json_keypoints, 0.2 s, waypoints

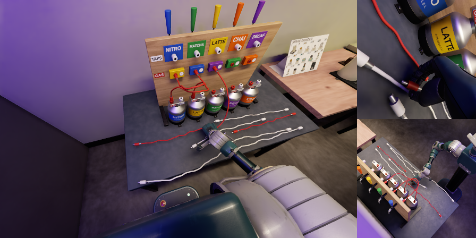R 400 -312 19, 6 -38 -92, 99 14 1, 14, tips 14 32 125, 24 60 126, 6 62 125, -10 40 66, -22 39 59. Base. Head -16 56. Camera 119 -24 720, 54 -15 -83, -28 -96 0
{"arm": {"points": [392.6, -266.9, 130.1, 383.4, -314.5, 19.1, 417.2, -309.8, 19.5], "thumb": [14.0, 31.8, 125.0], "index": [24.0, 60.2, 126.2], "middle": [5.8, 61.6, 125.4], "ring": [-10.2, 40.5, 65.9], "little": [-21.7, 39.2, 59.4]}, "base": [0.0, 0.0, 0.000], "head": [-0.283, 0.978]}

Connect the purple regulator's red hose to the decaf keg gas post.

{"arm": {"points": [392.6, -267.2, 129.1, 390.4, -313.8, 18.1, 410.2, -311.1, 18.4], "thumb": [18.5, 63.0, 111.9], "index": [21.1, 43.4, 119.6], "middle": [5.4, 45.3, 118.8], "ring": [-10.2, 40.5, 62.9], "little": [-20.7, 39.2, 56.4]}}
